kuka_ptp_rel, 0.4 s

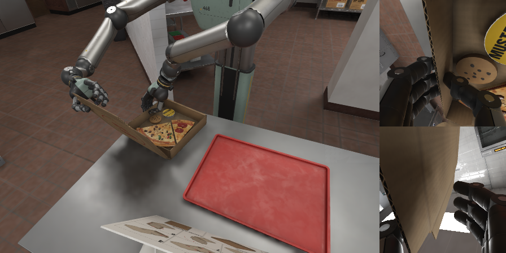R joints 70 33 -100 49 28 56 20, 749 -108 1118, 28 96 0, -91 26 33, 29, tips 0 -24 145, 23 23 146, 0 22 146, -23 22 147. L joints 86 7 -116 99 -39 -27 79, 503 -125 925, 34 -38 -86, 14 93 -35, 0, tips 0 9 144, 23 -6 147, 0 -6 146, -23 -6 146. Torso joints 842. Base. Camera 1025 495 1526, -59 -45 -67, -58 81 -3

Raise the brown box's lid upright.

R: PTP_REL {A1 5.35, A2 6.67, A3 -7.37, A4 13.89, A5 5.83, A6 -6.43, A7 -11.72}
R: GRIP(28.7)
L: PTP_REL {A1 0.49, A2 0.25, A3 0.50, A4 0.64, A5 -0.72, A6 0.11, A7 0.51}
L: SET_thumb({thumb_x 0.0, thumb_y 28.1, thumb_z 16.0})
L: SET_index({index_x 0.0, index_y -20.1, index_z 10.0})
L: SET_middle({middle_x 0.0, middle_y -16.8, middle_z 7.8})
L: SET_ring({ring_x 0.0, ring_y -15.5, ring_z 7.3})
